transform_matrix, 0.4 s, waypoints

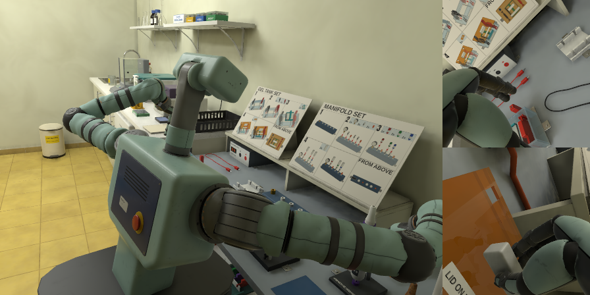R 666 -319 42, 34 -7 -94, 19 98 0, 13, tips 14 27 105, 17 53 106, 3 52 105. L 327 455 246, 0 0 -100, -100 0 0, 81, tips 13 10 103, 18 -89 104, 3 -90 105. Base. Camera -258 -630 596, 57 76 -32, 81 -58 5
right matrix: -0.923 0.188 0.335 0.666 0.176 0.982 -0.065 -0.319 -0.342 -0.001 -0.940 0.042; gripper: 0.013; thumb: 0.014 0.027 0.105; index: 0.017 0.053 0.106; middle: 0.003 0.052 0.105
left matrix: -0.001 -1.000 0.002 0.327 -1.000 0.001 -0.001 0.455 0.001 -0.002 -1.000 0.246; gripper: 0.081; thumb: 0.013 0.010 0.103; index: 0.018 -0.089 0.104; middle: 0.003 -0.090 0.105
base: 0.000 0.000 0.000

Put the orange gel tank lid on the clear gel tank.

right matrix: -0.924 0.188 0.334 0.665 0.176 0.982 -0.065 -0.319 -0.341 -0.002 -0.940 0.193; gripper: 0.000; thumb: 0.014 0.040 0.101; index: 0.018 0.048 0.105; middle: 0.003 0.044 0.102
left matrix: -0.001 -1.000 0.002 0.326 -1.000 0.001 0.000 0.456 0.000 -0.002 -1.000 0.246
